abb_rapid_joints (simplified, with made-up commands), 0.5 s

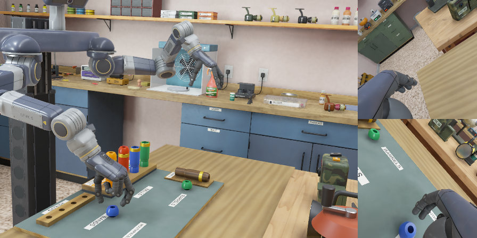R joints 61 82 -97 69 100 -46 -24, 594 -356 60, -1 1 -100, 91 42 0, 46, tips 15 16 124, 24 78 125, 6 77 125, -10 40 66, -21 39 60. L joints 48 92 -55 88 63 -98 40, 560 274 314, -1 0 -100, -99 -17 1, 96, tips 15 12 123, 21 -106 124, 4 -106 125, -13 -107 122, -28 -104 102. Torso joints 534. Base. Camera 1200 -1142 511, -46 86 -22, 88 48 6
T_ROB_R: MoveAbsJ [61.3,82.1,-96.9,68.5,99.8,-46.1,-23.6], v10, fine, tool0;
T_ROB_R: g_MoveTo 46.2;
T_ROB_R: Set_thumb [14.9,16.2,124.4];
T_ROB_R: Set_index [24.1,77.6,125.4];
T_ROB_R: Set_middle [6.2,77.2,124.8];
T_ROB_R: Set_ring [-9.6,40.1,66.0];
T_ROB_R: Set_little [-21.0,38.8,59.7];
T_ROB_L: MoveAbsJ [48.3,91.8,-55.3,87.8,63.0,-98.0,39.6], v10, fine, tool0;
T_ROB_L: g_MoveTo 96.0;
T_ROB_L: Set_thumb [15.1,12.0,123.1];
T_ROB_L: Set_index [21.1,-105.7,124.2];
T_ROB_L: Set_middle [4.0,-106.2,125.3];
T_ROB_L: Set_ring [-12.5,-106.9,121.5];
T_ROB_L: Set_little [-28.1,-104.4,102.2];
Set_torso [534.4];
Set_base [0.0,0.0,0.0];

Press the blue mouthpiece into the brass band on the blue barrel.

T_ROB_R: MoveAbsJ [60.9,80.6,-97.1,67.3,99.0,-45.3,-24.6], v20, fine, tool0;
T_ROB_R: g_MoveTo 45.2;
T_ROB_R: Set_thumb [14.9,18.1,124.4];
T_ROB_R: Set_index [24.1,75.7,125.4];
T_ROB_R: Set_middle [6.2,75.7,124.8];
T_ROB_R: Set_ring [-9.7,40.2,65.4];
T_ROB_R: Set_little [-20.6,38.6,59.3];
T_ROB_L: MoveAbsJ [48.3,91.8,-55.3,87.7,63.1,-98.0,39.5], v10, fine, tool0;
Set_base [-0.2,0.0,0.0];
